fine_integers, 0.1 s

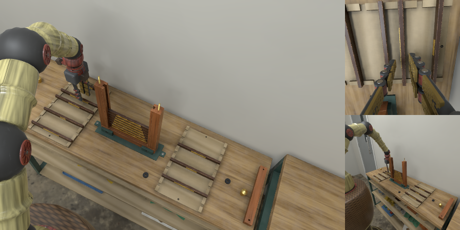R 645 305 66, 0 0 -100, 100 1 0, 27. Base. Camera 72 -278 1103, 54 15 -83, 42 -90 12
64496,30498,6627,22064,22293,7,2730,0,0,0

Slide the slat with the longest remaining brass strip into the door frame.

64608,30461,4630,22064,22293,14,2730,2,-9,1
